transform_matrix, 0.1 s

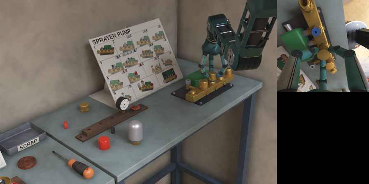R 462 -274 96, 0 0 -100, -70 72 0, 32, tips 0 -22 152, 22 13 152, -22 13 152. Base. Camera -405 896 707, 68 -59 -44, -67 -74 -3
matrix: -0.716 -0.698 -0.003 0.462 -0.698 0.716 0.000 -0.274 0.002 0.003 -1.000 0.096; gripper: 0.032; thumb: 0.000 -0.022 0.152; index: 0.022 0.013 0.152; middle: -0.022 0.013 0.152
base: 0.000 0.000 0.000

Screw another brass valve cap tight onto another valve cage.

matrix: -0.716 -0.698 -0.001 0.461 -0.698 0.716 -0.001 -0.274 0.002 0.000 -1.000 0.089; gripper: 0.017; thumb: 0.000 -0.007 0.145; index: 0.002 0.007 0.144; middle: -0.002 0.008 0.144
